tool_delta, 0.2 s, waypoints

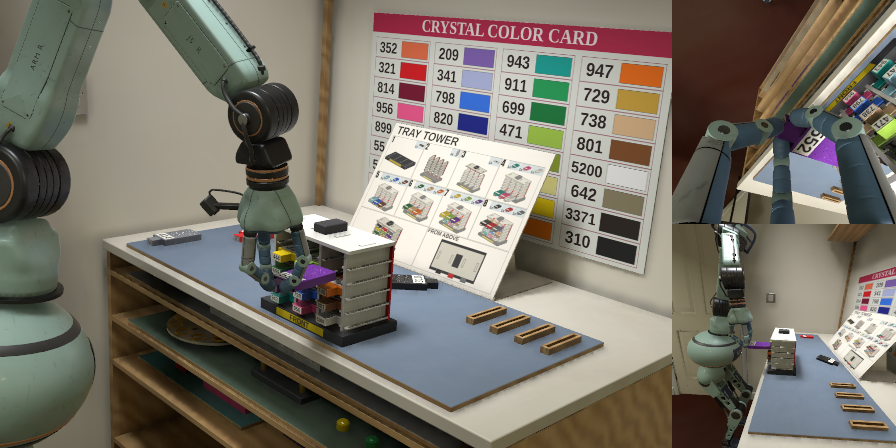R -70 404 1150, 8 99 8, 68 -11 72, 14, tips 0 -9 142, 18 5 145, -16 6 145. Base. Camera 527, 1 26 97, 100 -5 0

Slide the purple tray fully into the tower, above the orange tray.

R497505502500500500486t500509495i472493484m528492483
